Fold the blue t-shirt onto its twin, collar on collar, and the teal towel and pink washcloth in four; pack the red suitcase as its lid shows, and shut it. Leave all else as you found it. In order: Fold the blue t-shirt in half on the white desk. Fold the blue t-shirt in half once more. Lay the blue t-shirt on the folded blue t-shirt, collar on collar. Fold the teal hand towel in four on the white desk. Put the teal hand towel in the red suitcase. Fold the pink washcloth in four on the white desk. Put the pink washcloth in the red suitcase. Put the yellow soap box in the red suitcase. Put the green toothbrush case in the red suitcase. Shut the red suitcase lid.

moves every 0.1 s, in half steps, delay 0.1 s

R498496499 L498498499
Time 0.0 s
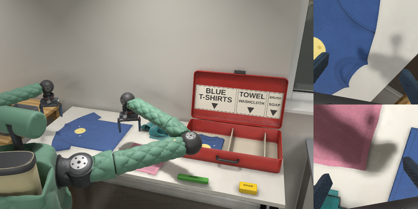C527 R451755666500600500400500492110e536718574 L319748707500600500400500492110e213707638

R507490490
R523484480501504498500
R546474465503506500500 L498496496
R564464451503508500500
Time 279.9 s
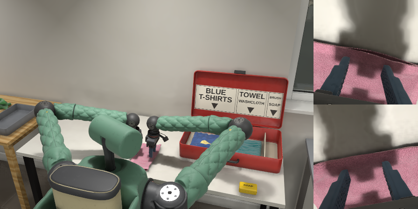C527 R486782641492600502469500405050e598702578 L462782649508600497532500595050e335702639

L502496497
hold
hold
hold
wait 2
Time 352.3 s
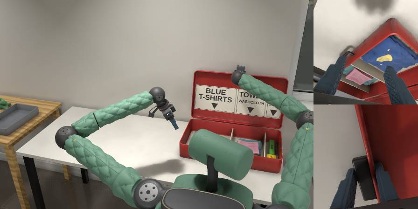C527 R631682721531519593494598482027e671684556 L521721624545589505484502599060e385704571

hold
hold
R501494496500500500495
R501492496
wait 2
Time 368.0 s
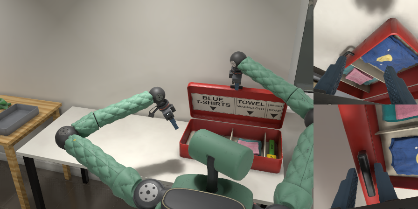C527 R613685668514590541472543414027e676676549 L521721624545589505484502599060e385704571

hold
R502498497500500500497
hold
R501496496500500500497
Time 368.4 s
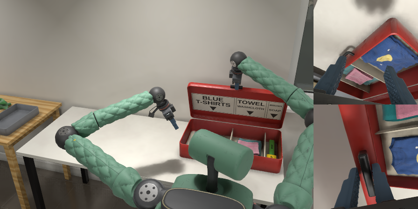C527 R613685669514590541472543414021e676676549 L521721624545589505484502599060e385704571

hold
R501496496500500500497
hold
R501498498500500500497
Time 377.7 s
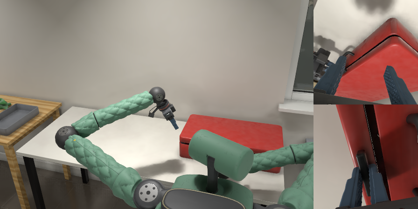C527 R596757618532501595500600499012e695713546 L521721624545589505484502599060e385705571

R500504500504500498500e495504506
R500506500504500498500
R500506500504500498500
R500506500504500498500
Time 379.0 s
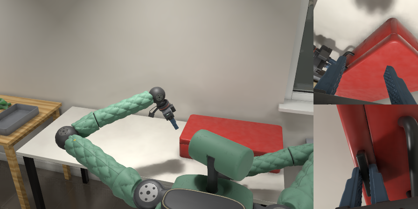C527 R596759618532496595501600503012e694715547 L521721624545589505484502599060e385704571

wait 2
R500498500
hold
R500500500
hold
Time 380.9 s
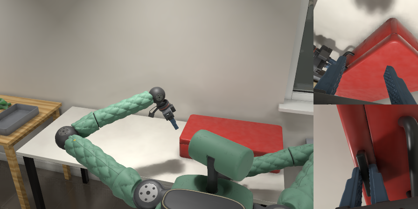C527 R596759618532496595501600504012e694716547 L521722624545589505484502599060e385705571

R500498500
L501496496
hold
R501498498500500500500
hold
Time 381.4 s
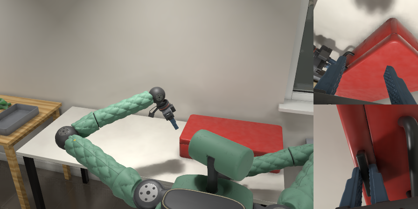C527 R596759618532497595501600503012e694716547 L521721624545589505484502599060e385704571

hold
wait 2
R501498498503500500522
hold
hold
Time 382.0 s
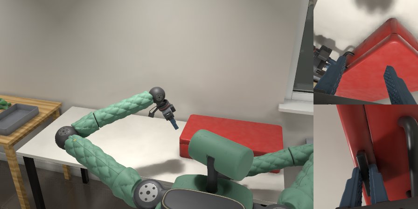C527 R596759618532497595501600503030e694716547 L521721624545589505484502599060e385704571

R500496497500500500500
hold
hold
hold
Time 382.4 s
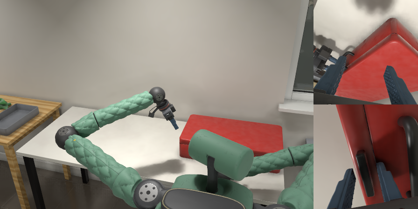C527 R596759618532497595501600503034e694716547 L521721624545589505484502599060e385704571

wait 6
R501498498501500498500
hold
hold
hold
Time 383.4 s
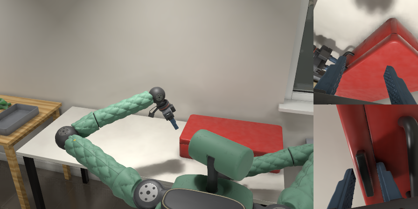C527 R596759618532496595502600504034e694716547 L521721624545589505484502599060e385704571

R496498485
R492498471499498502511
R488494453496498502500e499502502
R489486444493500502526e500500500
R499476444490500507500e515498486
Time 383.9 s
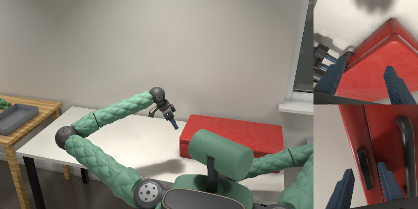C527 R594759612531498595501600502055e694716547 L521722624545589505484502599060e385705571

R515466454483502512500e533494470
R527458460481502516500e542488457
R529456464481502516500e545484454
R529454464480502517500e544482451
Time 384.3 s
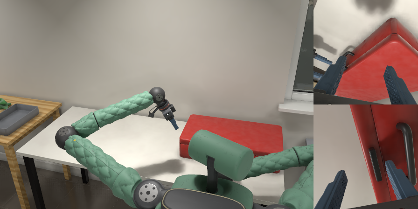C527 R597752603531512594492599490060e701713539 L521721624545589505484502599060e385704571

R529454462480502517500e544480448
R530454463481502516500
R528456469482502514500
R519470482487502510500
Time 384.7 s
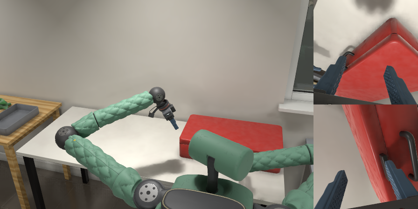C527 R603744595530529591481595476060e710708529 L521721624545589505484502599060e385705571

R506486492
hold
hold
hold
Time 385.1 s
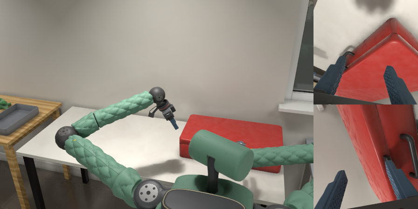C527 R604741594530534589478593472060e711708527 L521722624545589505484502599060e385705571

hold
R508486496494500501500
R514474495488500503500
R520458493482500504500
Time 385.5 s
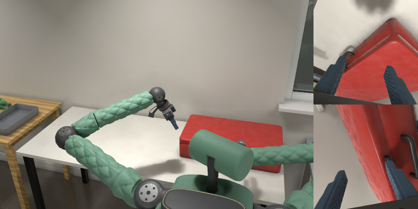C527 R605739594529537588477592469060e712706525 L521721624545589505484502599060e385705571

R526446492478498506500
R530440493474498508500e527464448
R530440493474498508500
R528440493474498508500
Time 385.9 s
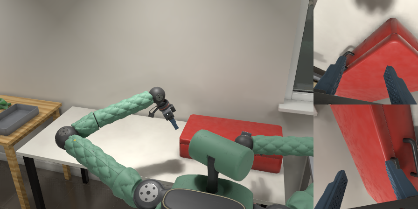C527 R611728593526553580473584453060e717699515 L521721624545589505484502599060e385705571

R528440493472500507500
R529440492472500507500
R527444490475498506500
R524450491479498504500
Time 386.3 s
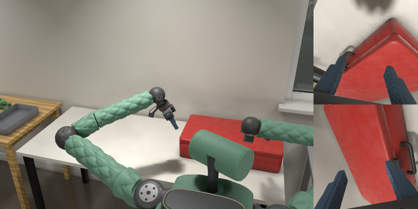C527 R616716592523569569470572437060e720693508 L521722624545589505484502599060e385705571

R518464493485500504500e501484488
R510478497
hold
hold
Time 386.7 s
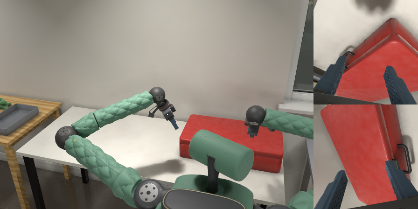C527 R618711591521574564469567433060e720690505 L521721624545589505484502599060e385705571

hold
hold
R501498496
hold
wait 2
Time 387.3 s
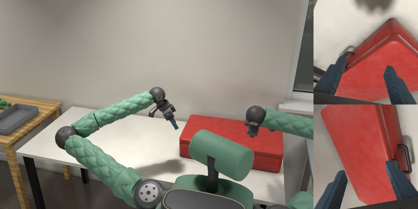C527 R618711591521574564469567433060e720690505 L521721624545589505484502599060e385705571

hold
hold
hold
hold
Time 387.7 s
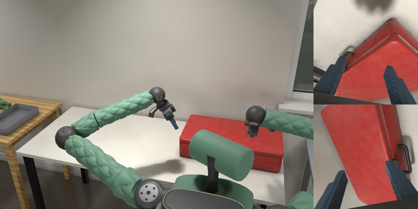C527 R618711591521574564469567433060e720690505 L521721624545589505484502599060e385705571

hold
hold
hold
hold
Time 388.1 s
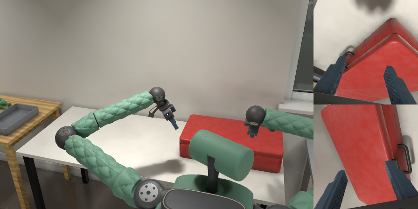C527 R618711591521574564469567433060e720690505 L521721624545589505484502599060e385705571

done
